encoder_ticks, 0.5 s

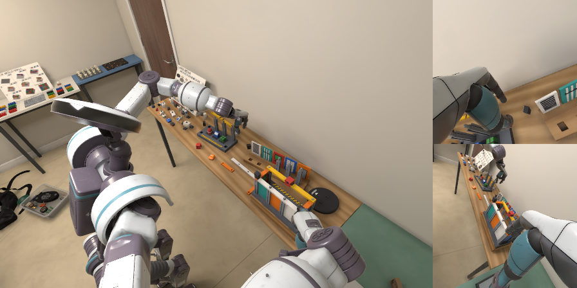R joints 72 122 -49 116 141 -57 -56, 431 -568 343, 0 0 -100, 71 70 0, 119, tips 21 -14 152, 30 130 154, 6 130 154. L joints 125 38 -104 106 55 -76 88, 791 100 194, 2 2 -100, -98 -22 -3, 18, tips 21 -31 153, 23 -85 155, 9 -55 93. Torso joints 440. Camera 105 -689 1065, 39 62 -68, 78 -61 -11
2864,3439,1490,3363,3649,1403,1409,119,21,-14,152,30,130,154,6,130,154,3474,2481,865,3260,2669,1181,3053,18,21,-31,153,23,-85,155,9,-55,93,440

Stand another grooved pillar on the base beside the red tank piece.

2864,3438,1487,3363,3648,1404,1408,119,21,-14,152,30,130,154,6,130,155,3461,2317,882,3181,2680,1122,3128,18,21,-31,153,23,-85,155,9,-54,92,442
